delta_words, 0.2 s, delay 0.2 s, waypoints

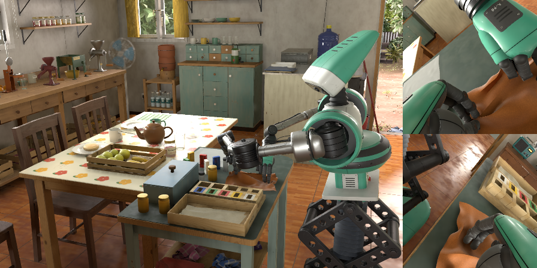R 293 778 1819, -1 100 1, -34 1 -94, 43, tips 15 16 125, 24 74 126, 6 72 125, -10 40 66, -21 39 60. L 146 747 1834, 1 100 0, -35 0 -94, 0, tips 18 -41 123, 24 -55 124, 7 -51 125, -10 -43 56, -22 -42 51. Base. Camera 1594, -1 29 96, 100 2 0

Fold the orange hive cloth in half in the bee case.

R right 1 down 4 cw 1 close 18t500501500i500496499m500491500r500500500l500500500 L down 1 cw 1t502470484i496513494m498518489r500500500l501501500 B500499500
